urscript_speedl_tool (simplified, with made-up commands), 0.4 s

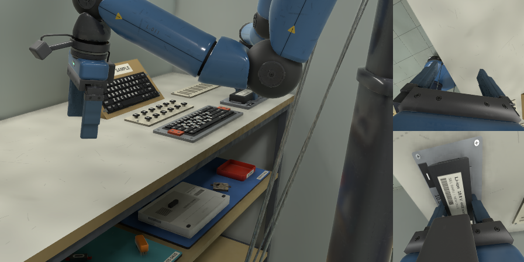R 212 420 1668, 5 99 9, -87 0 49, 58. L -193 278 829, -12 99 4, -44 -9 89, 94. Base. Camera 443, 2 32 95, 100 -7 0

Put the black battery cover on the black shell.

right: speedl(in_tool([-0.002, 0.000, -0.017, 0.00, 0.00, 0.00]), a=5)
right: rq_move(58)
left: speedl(in_tool([0.000, 0.000, 0.000, 0.00, 0.00, 0.00]), a=5)
left: rq_move(0)
set_base([0.000, -0.001, 0.000])
